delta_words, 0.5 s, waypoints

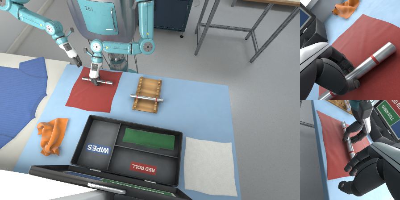R -438 776 671, 1 100 -2, 60 -2 -80, 24, tips 15 27 125, 21 66 125, 4 66 125. L -306 818 560, 0 100 0, 16 0 99, 14, tips 13 -32 124, 20 -61 125, 4 -62 125. Base. Camera 1683, 3 89 46, 100 -3 0

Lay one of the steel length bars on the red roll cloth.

R right 0 open 1t501500500i500500500m500500500 L open 3t500502500i499498500m499498500 B500500500
